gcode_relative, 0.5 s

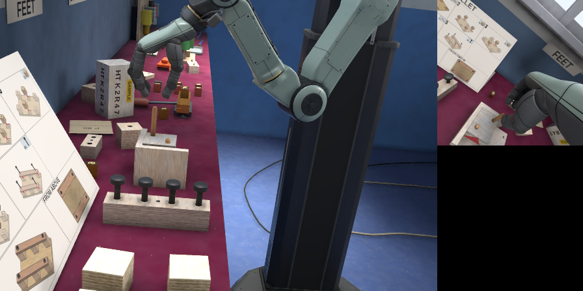R 232 -531 209, 0 0 -100, -1 -100 0, 26, tips 19 33 149, 27 79 150, 5 79 149, -16 80 146. Base. Camera 1261 -464 478, -93 8 -35, 4 99 11

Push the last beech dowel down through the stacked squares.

G91 G1 X-2.4 Y-11.3 Z0.1 A0.0 B-0.3 C0.0 S26.4
